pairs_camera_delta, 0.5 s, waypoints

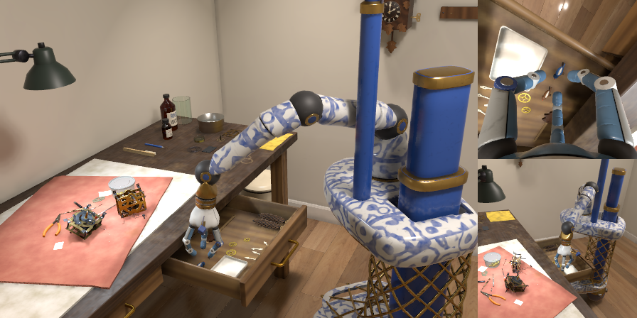R -110 274 1427, -9 94 34, -85 -25 46, 40, tips 0 -29 146, 24 14 146, -24 14 146. Camera 904, -6 -91 -42

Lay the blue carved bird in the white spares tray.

position x=-13 y=+21 z=+14 rotation rx=+6.4 ry=+8.3 rz=-2.6 grip=+3 thumb thumb_x=+0 thumb_y=-1 thumb_z=+1 index index_x=+2 index_y=+1 index_z=+1 middle middle_x=-3 middle_y=+1 middle_z=+1
